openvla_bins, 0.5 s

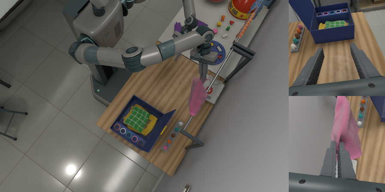R 322 -101 1117, 18 70 69, -76 -35 55, 5. L 191 -276 1430, -48 84 25, -84 -52 16, 60. Base. Camera 1586, 1 -30 -95

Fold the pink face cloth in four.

115 105 130 147 136 115 0 128 128 128 128 128 128 120 128 128 128
